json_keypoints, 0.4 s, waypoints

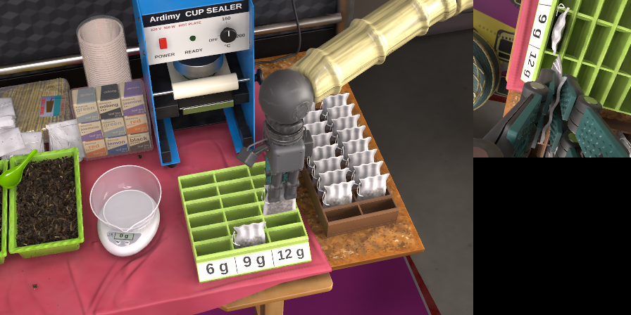R 624 -182 176, 1 0 -100, 65 -76 1, 8. Base. Camera 235 639 1274, 34 -58 -74, -87 -48 -2
{"arm": {"points": [622.5, -181.9, 295.6, 615.0, -171.0, 175.5, 633.3, -192.2, 175.7]}, "base": [0.0, 0.0, 0.000]}

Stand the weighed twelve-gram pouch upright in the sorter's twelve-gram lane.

{"arm": {"points": [610.7, -184.9, 295.3, 603.3, -175.1, 175.3, 620.2, -194.4, 175.4]}, "base": [0.0, 0.2, 0.000]}
